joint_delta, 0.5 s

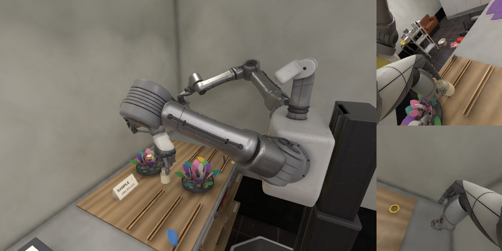R joints 113 74 -114 104 77 -55 73, 725 -360 252, 0 0 -100, 96 -26 0, 34, tips 13 16 134, 16 86 135, 7 48 80, -11 44 71. L joints 114 53 -120 93 -47 97 17, 501 208 183, 1 0 -100, 90 -44 1, 11, tips 16 -33 134, 17 -71 135, 7 -49 68, -11 -45 61. Torso joints 628. Base. Camera 100 726 641, 44 -81 -38, -88 -47 -3

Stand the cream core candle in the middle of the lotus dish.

R500500500499500500500499t500500500i500500499m500500499r500500500 L527416531548671382757489t501489497i501510498m500500500r500499500 B500500500
